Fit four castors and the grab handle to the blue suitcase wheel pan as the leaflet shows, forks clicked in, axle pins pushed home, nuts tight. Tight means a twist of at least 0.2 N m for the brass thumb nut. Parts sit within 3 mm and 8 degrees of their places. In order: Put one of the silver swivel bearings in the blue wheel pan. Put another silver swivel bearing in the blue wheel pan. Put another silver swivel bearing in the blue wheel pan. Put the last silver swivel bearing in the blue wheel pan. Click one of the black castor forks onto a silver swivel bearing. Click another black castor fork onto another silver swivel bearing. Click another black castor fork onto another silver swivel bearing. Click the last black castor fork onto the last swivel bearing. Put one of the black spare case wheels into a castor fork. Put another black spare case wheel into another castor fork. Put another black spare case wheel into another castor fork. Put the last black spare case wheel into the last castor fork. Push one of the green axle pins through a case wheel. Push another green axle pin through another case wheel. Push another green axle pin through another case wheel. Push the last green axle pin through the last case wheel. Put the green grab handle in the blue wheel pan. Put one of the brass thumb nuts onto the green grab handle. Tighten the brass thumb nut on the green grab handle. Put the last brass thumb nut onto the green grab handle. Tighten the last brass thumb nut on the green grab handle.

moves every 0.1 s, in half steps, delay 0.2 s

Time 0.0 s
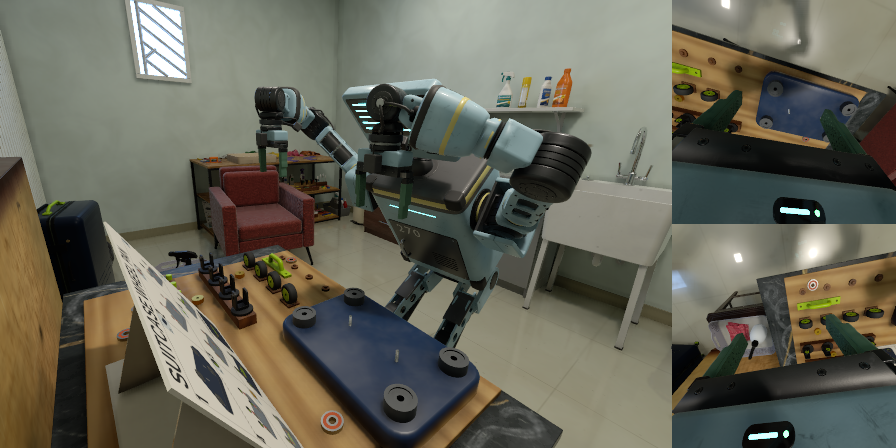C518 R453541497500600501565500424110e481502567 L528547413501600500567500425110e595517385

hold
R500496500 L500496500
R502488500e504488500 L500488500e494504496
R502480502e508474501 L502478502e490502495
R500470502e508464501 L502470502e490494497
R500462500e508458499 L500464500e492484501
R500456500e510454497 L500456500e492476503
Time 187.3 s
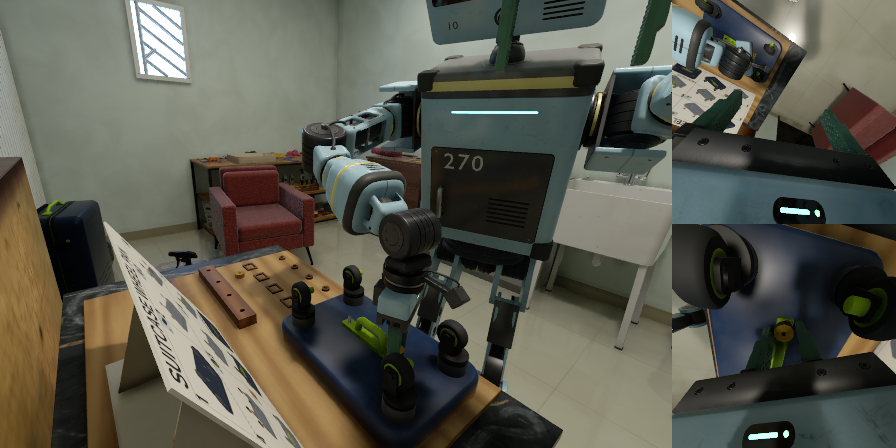C518 R531595361500600500483500401031e496514425 L563486342501600500583500444110e632464340

hold
hold
R500498500500546502490
R500500500500592502500
R500500500500610500500
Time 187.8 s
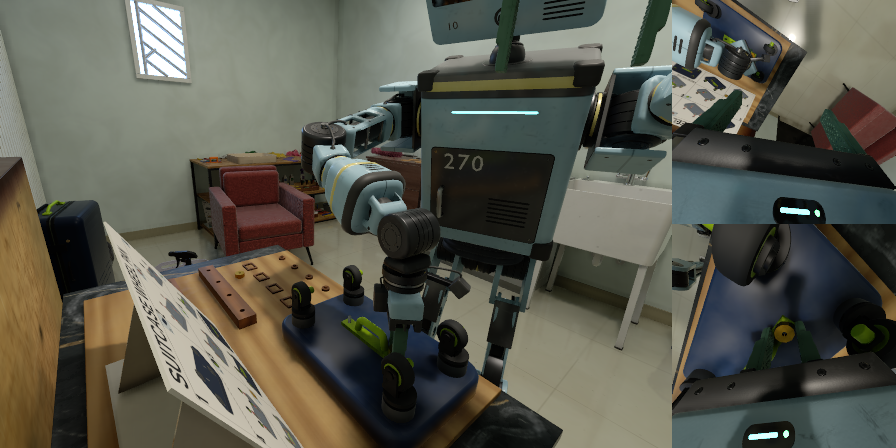C518 R531594361499600500480500402030e496515425 L563486342501600500583500444110e632464340

R500500500500612500500
R500500500500612500500
R500500500500610500493e498504500
R500500500500610500504
R500500500500596500510
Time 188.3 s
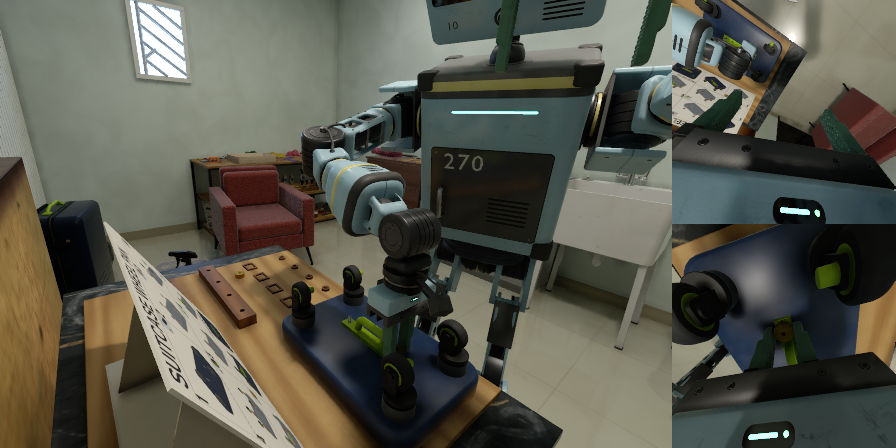C518 R531594361499600500409500458026e496517425 L563486342501600500583500444110e632464340

R500500500500518500505
R500500500500436500500
R502500500500396500500
R502500500500390500500
R500500500500388500500
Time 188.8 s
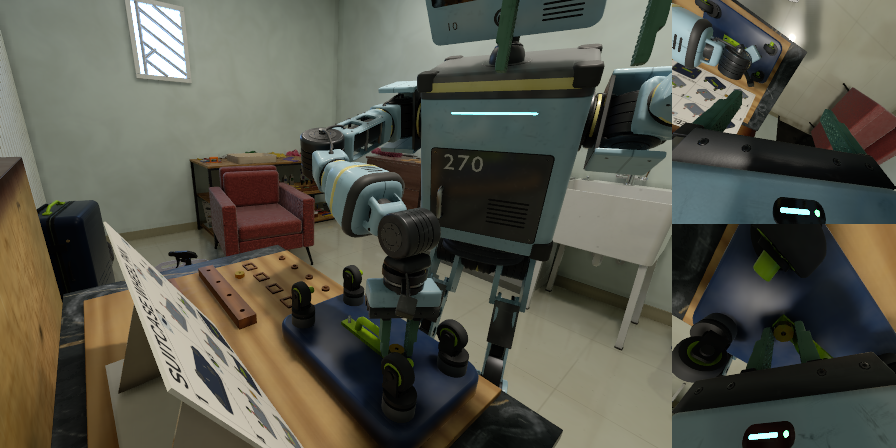C518 R531594361499600500404500473031e495517425 L563486342501600500583500444110e632464340

R500500500500388500500
R500500500500388500500
R500500500500404498490
R500500500500480498500
R498500500500566500500e502498500
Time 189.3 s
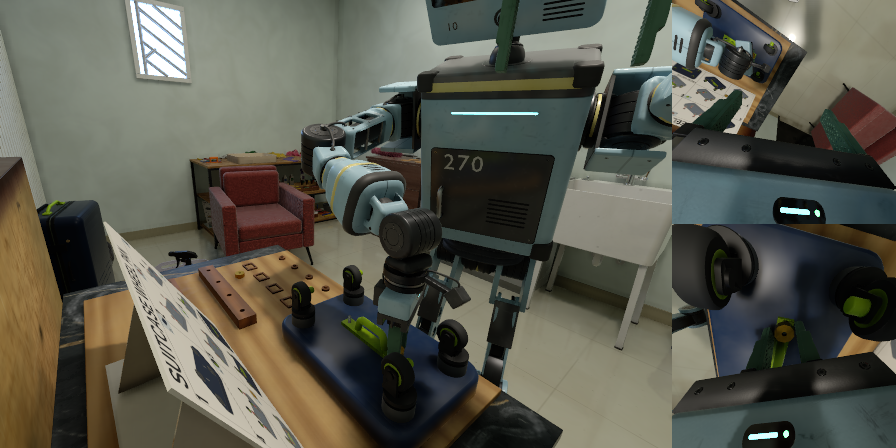C518 R531594361499600500474500403031e496515425 L563486342501600500583500444110e632464340

R498500500500604502500
R498500500500612502500
R500500500500612500493
R500500500500612500504
R500500502500612500500
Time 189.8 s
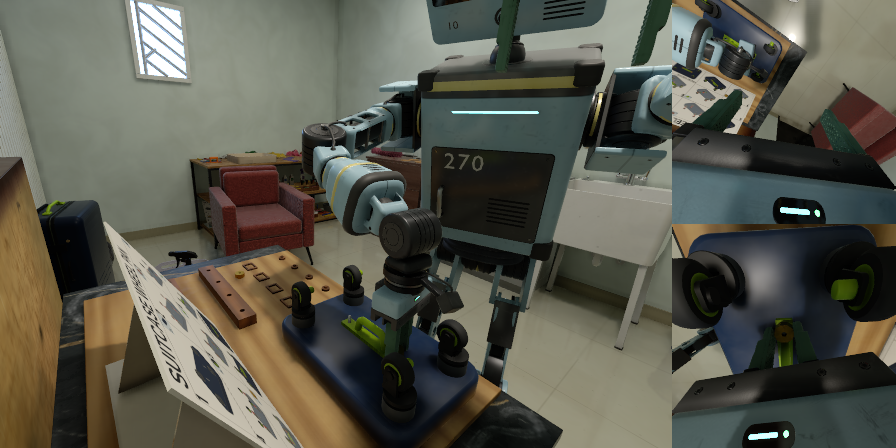C518 R531594360499600500414500449026e496516425 L563486342501600500583500444110e632464340

R500500502500596500510
R500500502500518500505
R500500502500434500500
R500500502502396500500
R502500500500390500500
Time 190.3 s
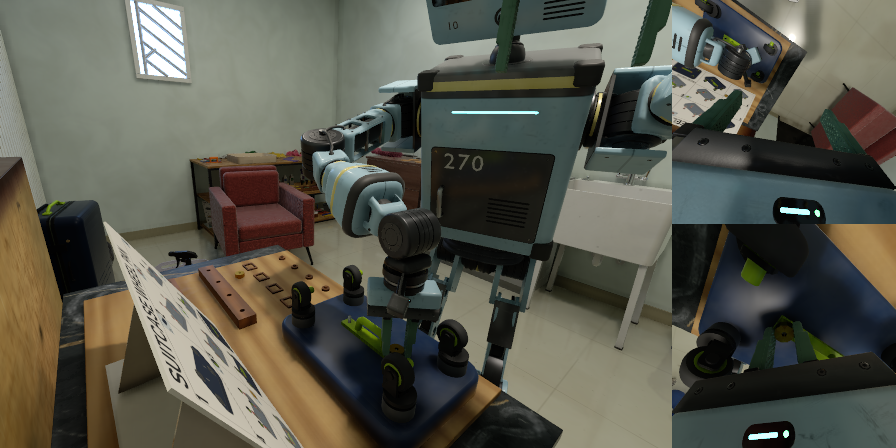C518 R531595361499600500401499483031e496517426 L563486342501600500583500444110e632464340

R502500498500388500500
R500500500500388500500
R500498500500388498500
R498500500500404498490e498488496
R498500500500482500500
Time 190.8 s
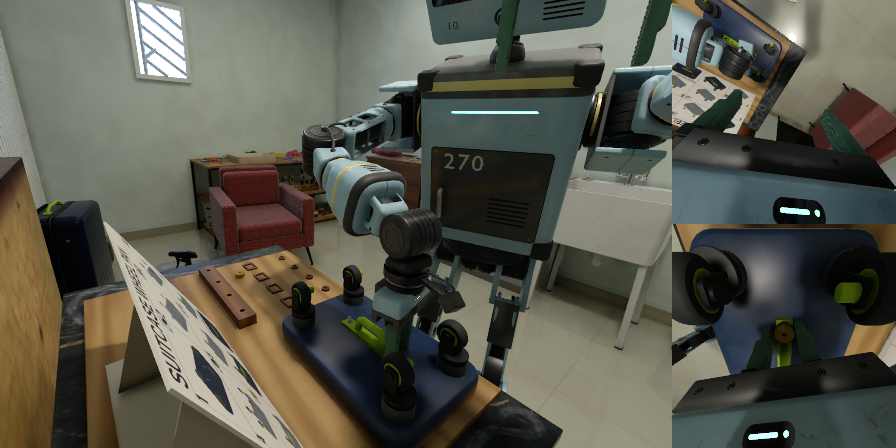C518 R531594361499600500465500406031e496515425 L563486342501600500583500444110e632464340

R500500500500564502500
R500500500500604500500
R500500500500612500495
R500500500500612500500
R500500500500612500500
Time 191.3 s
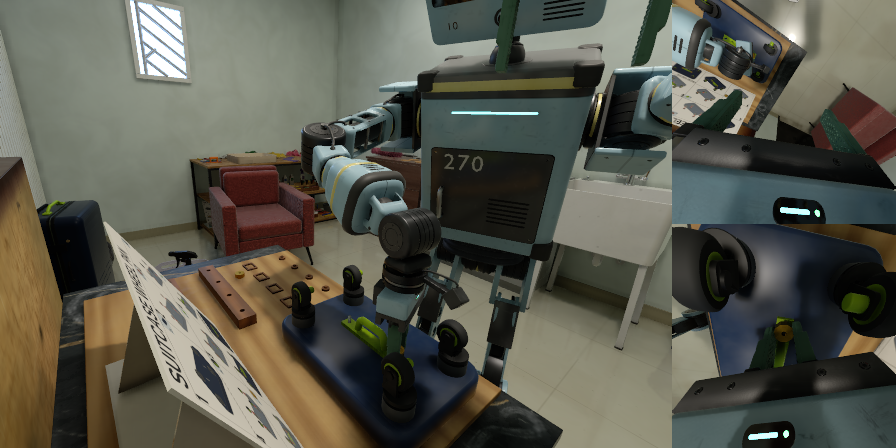C518 R531595361499600500427500432024e496516425 L563486342501600500583500444110e632464340

R500500500500612500500
R500500500500596500510
R500500500500518500507
R500500500500436500500
R500500500500396500500
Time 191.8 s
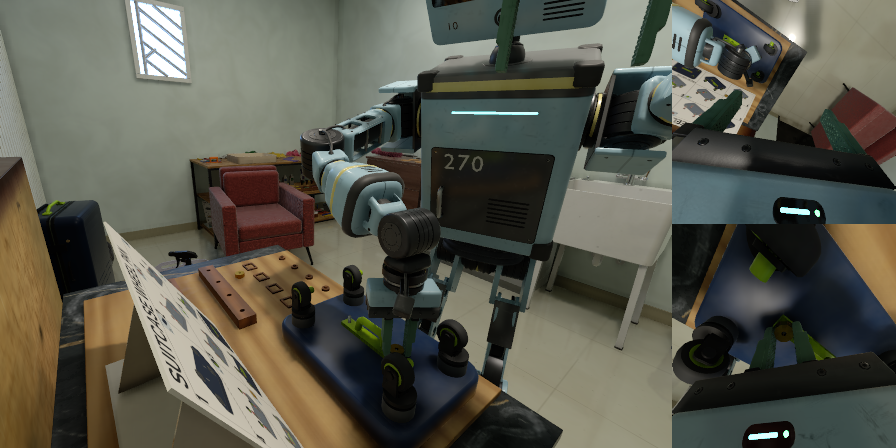C518 R531594361500600500400500506031e495518426 L563486342501600500583500444110e632464340

R502500500500390500500
R502500500500388500500e502486494
R500500500500388500500
R500500500500388500500
R500502500500396500500
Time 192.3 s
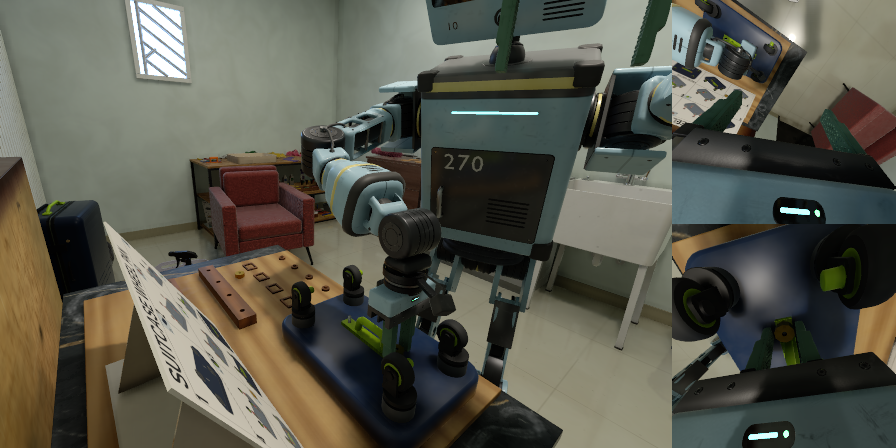C518 R531594360499600500446500416031e496515425 L563486342501600500583500444110e632464340

R500500500500436500500
R500498500500478500500
hold
R498500500500500500500
hold
